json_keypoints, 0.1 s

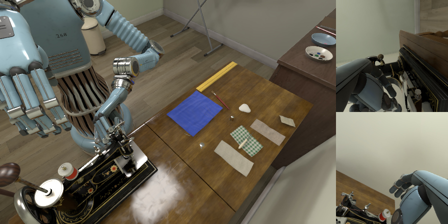R 623 18 336, 0 0 -100, 100 0 0, 108, tips 16 23 126, 25 155 127, 7 155 127, -11 156 122, -28 156 103. L 632 90 114, 82 23 -52, -27 96 0, 1, tips 16 -70 127, 16 -107 128, 7 -69 81, -9 -63 72, -20 -60 63. Camera 923 110 592, -54 28 -80, 47 88 0
{"right": {"points": [623.0, 17.6, 455.5, 558.8, 17.7, 335.6, 686.8, 17.5, 335.5], "thumb": [16.1, 22.8, 126.3], "index": [24.9, 155.3, 127.3], "middle": [6.5, 155.1, 127.3], "ring": [-11.4, 155.8, 122.5], "little": [-28.0, 155.9, 103.0]}, "left": {"points": [533.8, 62.7, 177.2, 629.4, 100.6, 114.4, 635.2, 80.0, 114.5], "thumb": [16.4, -70.3, 126.7], "index": [16.1, -107.5, 127.6], "middle": [6.9, -68.9, 80.9], "ring": [-9.1, -62.9, 71.5], "little": [-20.5, -60.4, 62.9]}}

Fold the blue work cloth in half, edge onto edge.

{"right": {"points": [622.9, 17.5, 455.4, 558.8, 17.7, 335.5, 686.8, 17.5, 335.4]}, "left": {"points": [527.0, 65.3, 197.8, 614.2, 104.5, 124.4, 620.8, 84.4, 124.6], "thumb": [16.1, -70.5, 126.8], "index": [16.0, -107.1, 127.5], "middle": [6.9, -68.8, 81.3], "ring": [-9.3, -63.1, 71.6], "little": [-19.7, -60.4, 62.9]}}
